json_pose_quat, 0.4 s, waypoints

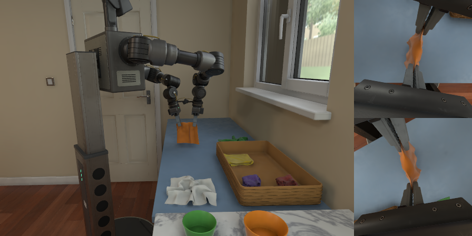R 502 -125 947, -9 10 -99, 74 67 0, 4. L 435 -54 946, 18 -20 -96, -74 -67 0, 4. Base. Camera -397 -1134 1299, 59 78 -22, 80 -60 -2
{"right": {"position": [0.502, -0.125, 0.947], "rotation": [0.061, -0.403, -0.913, -0.028], "gripper": 0.004}, "left": {"position": [0.435, -0.054, 0.946], "rotation": [0.054, 0.907, -0.400, 0.124], "gripper": 0.004}, "base": [0.000, 0.000, 0.000]}

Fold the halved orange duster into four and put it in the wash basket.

{"right": {"position": [0.446, -0.118, 0.961], "rotation": [0.059, -0.510, -0.857, -0.034], "gripper": 0.000}, "left": {"position": [0.400, -0.034, 0.960], "rotation": [0.070, 0.852, -0.506, 0.114], "gripper": 0.006}}
